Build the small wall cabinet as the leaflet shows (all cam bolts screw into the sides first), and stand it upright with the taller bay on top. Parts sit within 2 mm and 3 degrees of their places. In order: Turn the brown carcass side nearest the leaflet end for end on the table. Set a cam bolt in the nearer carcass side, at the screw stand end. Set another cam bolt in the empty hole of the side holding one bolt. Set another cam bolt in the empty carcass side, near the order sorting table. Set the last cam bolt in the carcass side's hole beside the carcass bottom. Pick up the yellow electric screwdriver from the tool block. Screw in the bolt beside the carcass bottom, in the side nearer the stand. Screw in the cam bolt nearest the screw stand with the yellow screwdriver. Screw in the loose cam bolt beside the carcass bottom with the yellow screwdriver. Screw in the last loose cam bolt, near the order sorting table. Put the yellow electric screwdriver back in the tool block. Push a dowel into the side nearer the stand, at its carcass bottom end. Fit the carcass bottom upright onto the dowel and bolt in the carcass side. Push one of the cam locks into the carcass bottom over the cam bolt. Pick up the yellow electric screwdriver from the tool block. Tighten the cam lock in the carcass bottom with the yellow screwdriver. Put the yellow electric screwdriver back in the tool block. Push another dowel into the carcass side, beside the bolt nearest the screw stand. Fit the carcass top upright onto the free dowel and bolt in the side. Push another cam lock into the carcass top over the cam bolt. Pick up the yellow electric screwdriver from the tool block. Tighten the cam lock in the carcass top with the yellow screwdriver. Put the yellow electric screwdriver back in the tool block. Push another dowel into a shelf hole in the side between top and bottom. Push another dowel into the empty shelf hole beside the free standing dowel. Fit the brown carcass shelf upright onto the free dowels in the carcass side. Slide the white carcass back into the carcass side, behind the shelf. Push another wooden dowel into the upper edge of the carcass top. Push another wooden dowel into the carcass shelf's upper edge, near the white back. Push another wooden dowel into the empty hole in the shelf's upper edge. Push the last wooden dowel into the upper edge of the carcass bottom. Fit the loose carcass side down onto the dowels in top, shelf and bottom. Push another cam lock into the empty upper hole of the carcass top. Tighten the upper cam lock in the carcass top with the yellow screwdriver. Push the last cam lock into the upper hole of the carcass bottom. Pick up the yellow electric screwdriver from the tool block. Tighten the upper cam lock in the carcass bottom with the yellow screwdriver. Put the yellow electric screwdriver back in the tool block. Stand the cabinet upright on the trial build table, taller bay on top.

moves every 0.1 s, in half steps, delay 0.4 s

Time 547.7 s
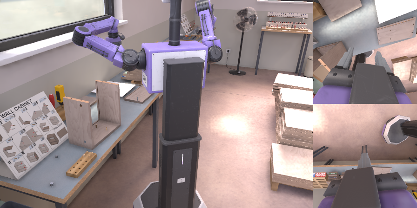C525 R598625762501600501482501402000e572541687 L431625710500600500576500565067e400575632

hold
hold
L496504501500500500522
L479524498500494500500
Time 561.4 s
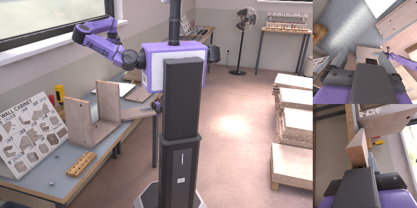C525 R478708672407502463498400500022e569636716 L430625710501600501594499534089e401572630

R532436528528470510500
R511432522531468511500
R498432515531468511500
R494432514531466511500e467412502
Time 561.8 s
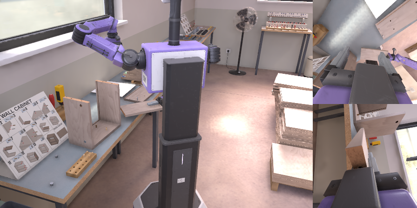C525 R492699679409502458500400494022e577622722 L431624710500600501594499534089e401572630

R494434514530468509500
R495434516530468509500
R493434517530468509500
R493434517530468509500
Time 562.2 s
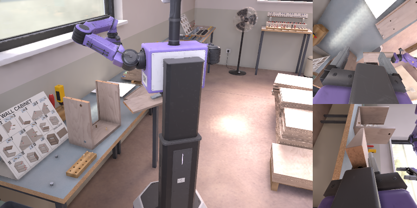C525 R494688683419508442508403476022e573606724 L430625710501600501594499534089e401572631

R493434517530468509500
R495436516530468509500
R495434518530468509500e476430470
R495434518530468509500e477434467
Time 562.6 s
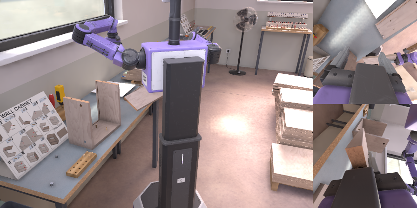C525 R494678685430516430517409462022e569594723 L431625710500600501594499534089e401571631

R493434519530468509500e481436466
R493436519528468510500e485442467
R494436521528468510500
R496436520528468510500
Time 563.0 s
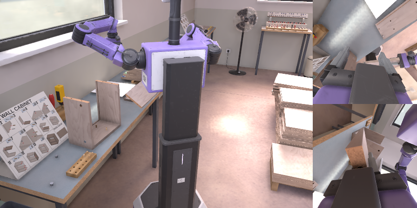C525 R493667688445528422530419450022e565580719 L431625710500600501594499534089e401572631

R495436523530468509500
R495436523530468509500
R495436523530470509500
R495436523530470509500
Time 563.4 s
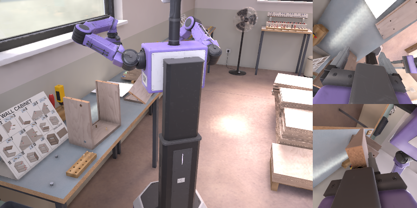C525 R492655692461543418547433442022e561566710 L430625710500600501594499534089e401572631

R495436523530470509500
R493434523530468509500
R493436525530468507500
R493436525528468508500
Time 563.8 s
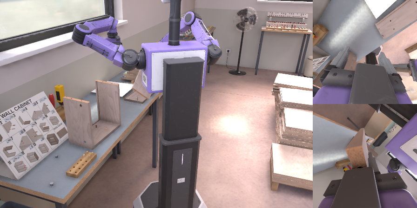C525 R491645696473555421560445441022e560560705 L430625710500600501594499534089e401572631

R493436525530468507500
R493434525530468507500
R491434526530468509500
R492434528530468509500
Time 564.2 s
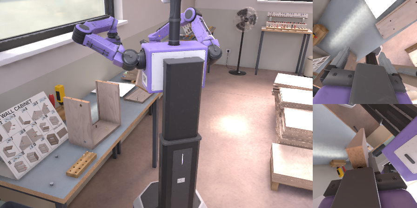C525 R490635700485569429573460445022e558554699 L431625710500600501594499534089e401572631

R492434528530468509500
R492434528530468507500
R491434526530468507500
R489432526530468507500e499490484
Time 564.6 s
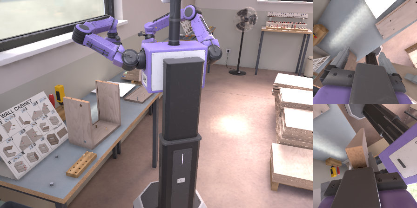C525 R488622705495583444586475456022e557549692 L430625710500600501594499534089e401572631

R490432528530468507500e502492487
R490432528530468507500
R491432530530468507500
R490434528532468507500e502492485
